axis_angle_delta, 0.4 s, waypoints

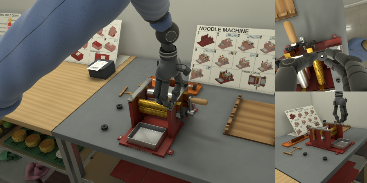R 342 -792 185, 1 0 -100, -65 76 -1, 17, tips 0 -20 176, 15 19 177, -15 20 177. Base. Camera -506 -666 760, 85 -1 -52, -7 -99 -11

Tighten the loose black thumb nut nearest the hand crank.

position: -0.3 0.0 0.0; rotation: 0.01 0.01 -1.00 45.5; gripper: 0.2; thumb: 0.0 1.4 -0.5; index: 0.0 -0.9 -0.3; middle: 0.0 -1.1 -0.4
base: 0.0 0.0 0.0
